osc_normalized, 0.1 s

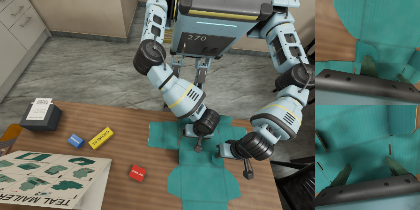R 566 -27 815, 0 0 -100, 3 -100 0, 100. L 641 85 827, 1 -19 -98, 0 -98 19, 0. Base. Camera 782 -209 1497, -48 -1 -87, -10 99 4

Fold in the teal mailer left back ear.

[0.000, 0.000, 0.000, 0.000, 0.000, 0.000, -0.83, -0.005, 0.000, 0.091, 0.033, -0.030, -0.105, 1.00, 0.000, 0.000, 0.000]
